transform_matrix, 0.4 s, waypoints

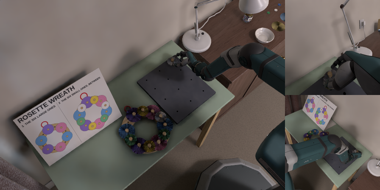R 761 -14 861, 65 51 -57, 62 -79 0, 27, tips 15 18 124, 16 76 125, 6 43 74. Base. Camera 117 671 2132, 40 -28 -87, -59 -81 -1
matrix: 0.445 0.619 0.647 0.761 0.350 -0.786 0.510 -0.014 0.824 -0.001 -0.566 0.861; gripper: 0.027; thumb: 0.015 0.018 0.124; index: 0.016 0.076 0.125; middle: 0.006 0.043 0.074
base: 0.000 0.000 0.000

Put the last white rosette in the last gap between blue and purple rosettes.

matrix: 0.444 0.620 0.647 0.775 0.350 -0.785 0.512 -0.018 0.825 -0.001 -0.565 0.850; gripper: 0.020; thumb: 0.015 0.024 0.124; index: 0.016 0.070 0.125; middle: 0.006 0.044 0.074
